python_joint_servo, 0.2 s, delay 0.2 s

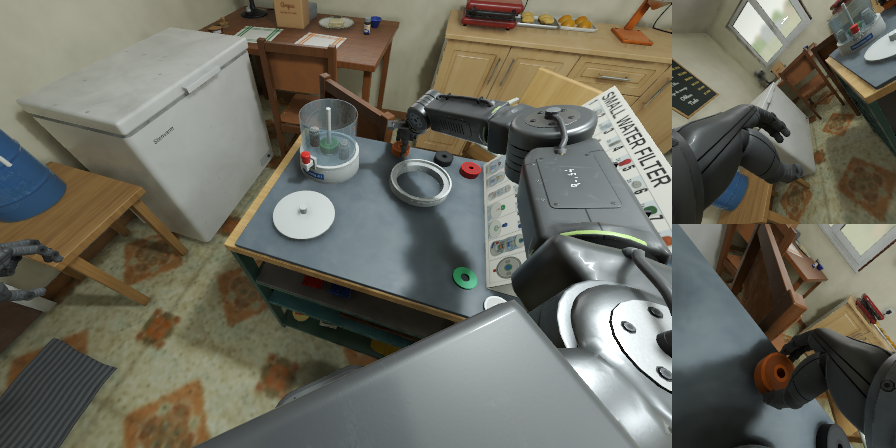R joints 86 49 -109 54 75 -40 44, 663 -469 38, 0 0 -100, 91 -42 0, 46, tips 13 10 105, 21 67 105, 5 69 105, -8 33 51, -18 33 45. L joints 106 100 -112 124 83 -32 2, 457 350 159, 28 -12 -95, -87 39 -31, 40, tips 13 -13 104, 20 -66 105, 5 -65 105, -8 -34 56, -18 -32 50. Torso joints 693. Base. Head -22 54. Camera 122 -27 534, 55 -22 -81, -37 -93 0
right.servo_j([1.500, 0.860, -1.908, 0.937, 1.316, -0.692, 0.761])
right.gripper.move(0.046)
right.move_thumb(0.013, 0.010, 0.105)
right.move_index(0.021, 0.067, 0.105)
right.move_middle(0.005, 0.069, 0.105)
right.move_ring(-0.008, 0.033, 0.051)
right.move_little(-0.018, 0.033, 0.045)
left.servo_j([1.856, 1.738, -1.947, 2.165, 1.440, -0.557, 0.042])
left.gripper.move(0.040)
left.move_thumb(0.013, -0.013, 0.104)
left.move_index(0.020, -0.066, 0.105)
left.move_middle(0.005, -0.065, 0.105)
left.move_ring(-0.008, -0.034, 0.056)
left.move_little(-0.018, -0.032, 0.050)
torso.move(0.693)
base.move(0.000, 0.000, 0.000)
head.move(-0.379, 0.937)

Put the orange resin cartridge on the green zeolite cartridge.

right.servo_j([1.713, 0.880, -1.919, 1.095, 1.301, -0.903, 0.816])
right.gripper.move(0.030)
right.move_thumb(0.015, 0.036, 0.099)
right.move_index(0.019, 0.052, 0.102)
right.move_middle(0.005, 0.056, 0.102)
right.move_ring(-0.008, 0.034, 0.048)
right.move_little(-0.018, 0.034, 0.044)
left.servo_j([1.840, 1.737, -1.933, 2.165, 1.442, -0.555, 0.042])
left.move_middle(0.005, -0.066, 0.106)
left.move_ring(-0.008, -0.034, 0.055)
left.move_little(-0.017, -0.032, 0.050)
